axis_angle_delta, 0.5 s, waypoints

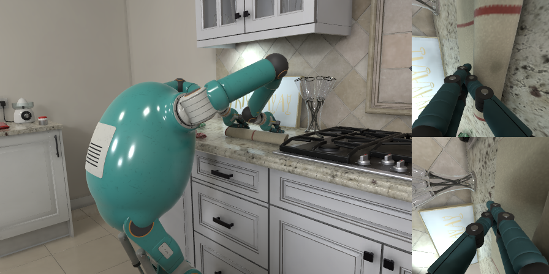R 653 -82 976, 93 8 -36, -35 -3 -93, 0, tips 0 21 144, 12 19 157, -12 19 157. L 552 75 954, 74 4 -67, -67 -3 -74, 0, tips 0 -25 141, 12 -25 157, -12 -24 158. Base. Camera -585 -1148 1242, 58 79 -19, 80 -60 -3

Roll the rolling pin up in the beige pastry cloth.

right position: -3.3 -0.2 2.0; thumb: 0.0 1.5 -1.0; index: 0.0 -0.7 -0.1; middle: 0.0 -0.6 -0.1
left position: 0.0 -0.1 0.0; rotation: -0.07 0.95 -0.29 0.1; thumb: 0.0 -1.3 -0.9; index: 0.0 0.9 -0.1; middle: 0.0 1.0 -0.1
base: 0.0 0.1 0.0
